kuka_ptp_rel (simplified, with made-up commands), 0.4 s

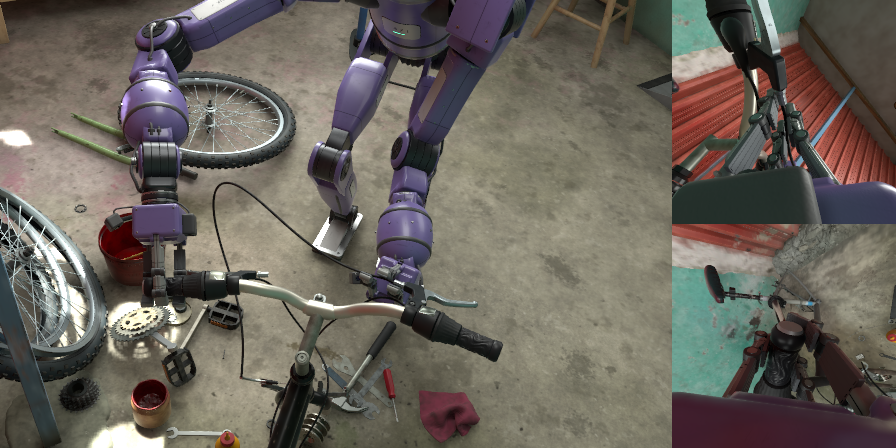R joints 85 64 -41 80 64 -34 -75, 886 -199 643, 73 36 -58, -58 -14 -80, 21. L joints 58 -8 35 72 -35 67 113, 709 144 669, 63 -12 77, -76 10 64, 6. Torso joints 156. Camera 1585 236 1664, -69 -15 -71, -31 95 10

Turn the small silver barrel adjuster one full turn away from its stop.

R: GRIP(0.0)
L: PTP_REL {A1 6.74, A2 4.94, A3 1.59, A4 -15.31, A5 5.01, A6 15.53, A7 -5.33}
L: GRIP(0.0)
